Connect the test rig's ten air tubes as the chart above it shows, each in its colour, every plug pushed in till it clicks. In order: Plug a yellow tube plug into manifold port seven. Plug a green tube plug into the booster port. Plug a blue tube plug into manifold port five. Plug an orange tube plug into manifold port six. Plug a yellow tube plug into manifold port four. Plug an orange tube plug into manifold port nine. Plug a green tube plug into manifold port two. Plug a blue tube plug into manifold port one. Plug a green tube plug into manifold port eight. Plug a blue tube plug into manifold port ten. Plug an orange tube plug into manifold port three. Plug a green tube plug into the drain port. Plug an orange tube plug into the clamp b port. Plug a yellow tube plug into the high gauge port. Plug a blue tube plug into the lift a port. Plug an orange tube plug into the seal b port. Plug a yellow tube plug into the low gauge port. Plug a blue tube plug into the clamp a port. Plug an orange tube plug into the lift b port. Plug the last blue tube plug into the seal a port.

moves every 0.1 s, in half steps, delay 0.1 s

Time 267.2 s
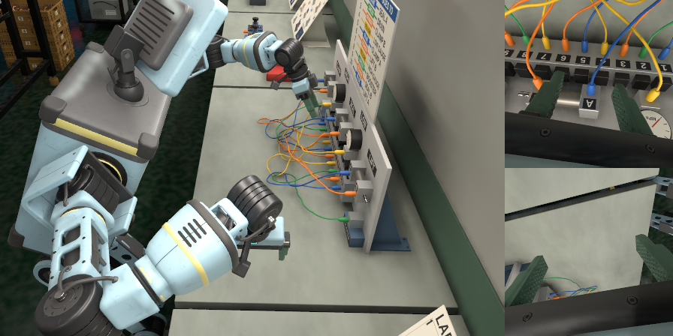C538 R502673397500594534400500501109e440643340 L552681565545588489524500597060e465653612

L379478493505588510519e436490537
L381480492505594510500
L385480494507596508514
L392484498506592506500
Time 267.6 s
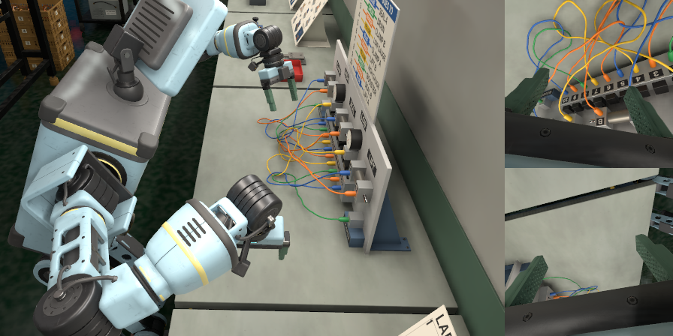C538 R502672397500594534400500501109e440643340 L526676564526592470577499564094e451651621

L402484499504584504504
L428490499504564504500
L454494499504542502500
L476498500502522502500
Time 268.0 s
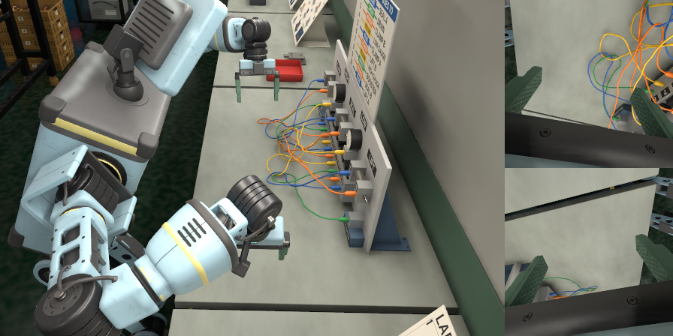C538 R502673397500594534400500501109e440643340 L505673563504594465600499509110e445652623

hold
hold
hold
hold
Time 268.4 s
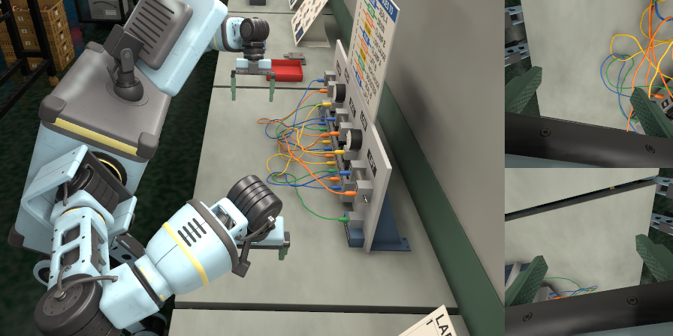C538 R502673397500594534400500501109e440643340 L502673563500594466600500499110e445652623

hold
L502500498
hold
hold
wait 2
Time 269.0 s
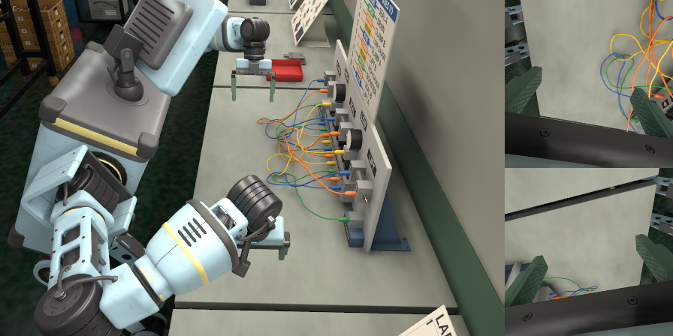C538 R502673397500594534400500501109e440643340 L503673563500594466600500500110e445652623

hold
hold
hold
hold
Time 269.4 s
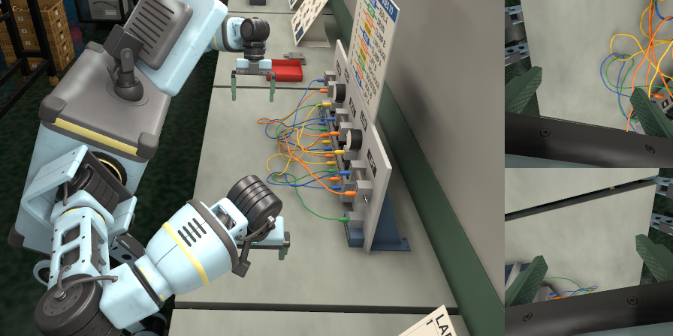C538 R502673397500594534400500501109e440643340 L503673563500594466600500500110e445652623

hold
hold
hold
hold
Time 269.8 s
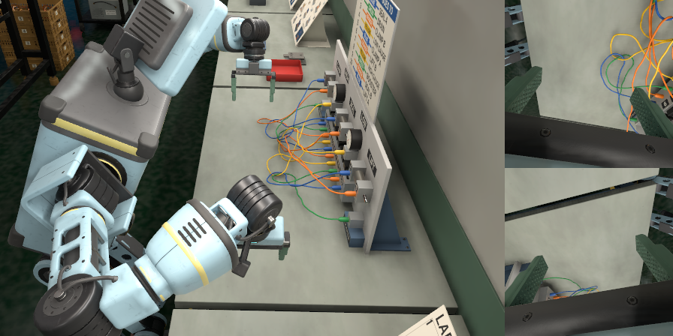C538 R502673397500594534400500501109e440643340 L503673563500594466600500500110e445652623

done
